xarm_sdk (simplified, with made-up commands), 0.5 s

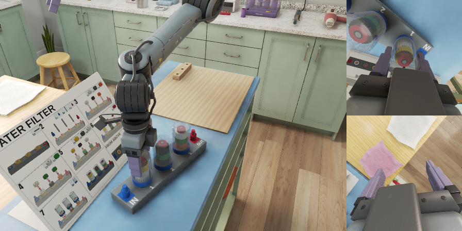R 429 -382 353, 46 -14 -88, -29 -96 0, 94. L 546 315 99, 0 1 -100, 82 57 0, 55. Base. Camera 839 780 638, -54 -61 -58, -74 67 -1
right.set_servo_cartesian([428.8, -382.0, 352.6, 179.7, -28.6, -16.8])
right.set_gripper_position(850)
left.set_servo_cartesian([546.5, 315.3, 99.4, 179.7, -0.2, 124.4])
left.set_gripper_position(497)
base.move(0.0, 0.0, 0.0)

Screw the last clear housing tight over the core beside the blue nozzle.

right.set_servo_cartesian([429.0, -382.3, 353.0, 179.7, -28.7, -16.8])
left.set_servo_cartesian([545.8, 314.6, 99.3, 180.4, 0.1, 61.8])
left.set_gripper_position(407)
base.move(-0.2, 0.0, 0.0)
